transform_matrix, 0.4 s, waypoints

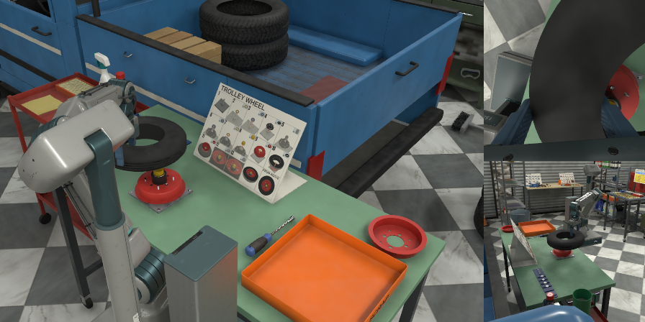R 436 -279 1076, -1 5 -100, 38 -92 -5, 72. Base. Camera -630 501 1939, 50 -65 -57, -79 -62 1
matrix: 0.926 0.378 -0.006 0.436 0.377 -0.925 0.048 -0.279 0.013 -0.047 -0.999 1.076; gripper: 0.072
base: 0.000 0.000 0.000

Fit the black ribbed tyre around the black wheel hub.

matrix: 0.970 0.242 0.007 0.384 0.242 -0.970 -0.003 -0.267 0.006 0.005 -1.000 1.053; gripper: 0.062
